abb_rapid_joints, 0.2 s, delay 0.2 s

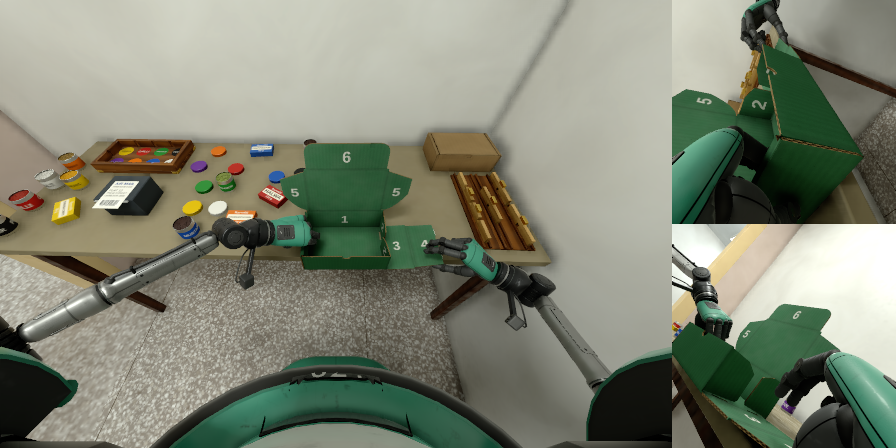R joints -9 35 3 78 138 -72 -113, 393 -259 818, 41 72 -56, 29 47 83, 50, tips 15 14 124, 24 79 125, 6 79 125, -10 40 66, -21 39 60. L joints 28 51 -53 107 72 -30 -66, 449 84 817, 50 -14 -85, 0 99 -17, 3, tips 14 -37 123, 20 -55 123, 8 -56 124, -10 -44 56, -22 -42 51. Torso joints 298. Base. Head 0 49. Camera 106 0 1345, 60 0 -80, 0 -100 0
T_ROB_R: MoveAbsJ [-8.7,34.8,2.6,77.8,138.1,-72.0,-112.5], vmax, fine, tool0;
T_ROB_R: g_MoveTo 50.4;
T_ROB_R: Set_thumb [15.3,13.8,124.3];
T_ROB_R: Set_index [23.7,79.3,125.3];
T_ROB_R: Set_middle [6.1,79.1,125.4];
T_ROB_R: Set_ring [-9.8,40.0,66.4];
T_ROB_R: Set_little [-21.4,39.0,59.7];
T_ROB_L: MoveAbsJ [27.7,50.8,-53.5,107.2,72.2,-30.2,-66.2], vmax, fine, tool0;
T_ROB_L: g_MoveTo 3.3;
T_ROB_L: Set_thumb [14.5,-36.9,123.4];
T_ROB_L: Set_index [20.2,-54.7,123.1];
T_ROB_L: Set_middle [7.6,-55.7,123.9];
T_ROB_L: Set_ring [-10.2,-44.2,56.2];
T_ROB_L: Set_little [-22.2,-42.1,51.0];
Set_torso [298.2];
Set_base [0.0,0.0,0.0];
Set_head [0.0,48.9];

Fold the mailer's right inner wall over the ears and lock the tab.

T_ROB_R: MoveAbsJ [-10.5,44.2,1.2,96.0,134.5,-60.8,-97.7], vmax, fine, tool0;
T_ROB_R: g_MoveTo 50.2;
T_ROB_R: Set_thumb [15.3,14.0,124.3];
T_ROB_R: Set_index [23.7,79.5,125.3];
T_ROB_R: Set_middle [6.1,79.3,125.4];
T_ROB_R: Set_ring [-10.7,40.1,66.3];
T_ROB_R: Set_little [-21.1,39.0,60.6];
T_ROB_L: MoveAbsJ [27.7,50.0,-53.9,105.8,73.1,-30.1,-67.4], vmax, fine, tool0;
T_ROB_L: g_MoveTo 0.0;
T_ROB_L: Set_thumb [20.9,-77.6,99.7];
T_ROB_L: Set_index [19.8,-40.2,116.3];
T_ROB_L: Set_middle [4.7,-37.8,113.4];
T_ROB_L: Set_ring [-10.3,-43.2,56.2];
T_ROB_L: Set_little [-21.9,-42.2,51.2];
Set_torso [297.1];
Set_head [-0.2,48.9];
